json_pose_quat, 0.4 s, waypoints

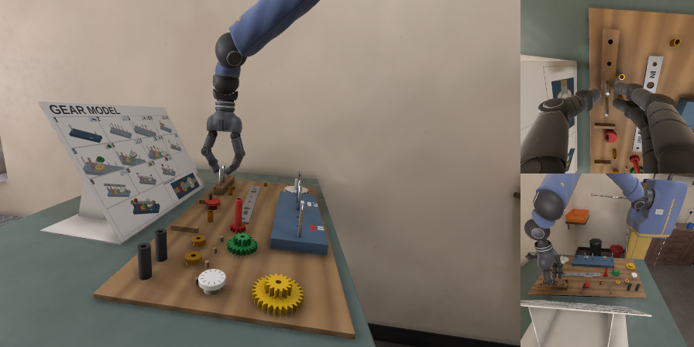R 687 -838 89, 1 0 -100, -100 9 -1, 20, tips 0 -22 177, 15 20 178, -15 21 178. Base. Camera 543 -32 272, 3 -97 -24, -100 -4 6
{"arm": {"position": [0.687, -0.838, 0.089], "rotation": [0.002, -0.674, 0.739, -0.004], "gripper": 0.020, "thumb": [0.000, -0.022, 0.177], "index": [0.015, 0.020, 0.178], "middle": [-0.015, 0.021, 0.178]}, "base": [0.000, 0.000, 0.000]}

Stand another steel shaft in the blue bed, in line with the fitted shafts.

{"arm": {"position": [0.688, -0.838, 0.089], "gripper": 0.006, "thumb": [0.000, -0.014, 0.177], "index": [0.015, 0.013, 0.178], "middle": [-0.015, 0.014, 0.178]}}
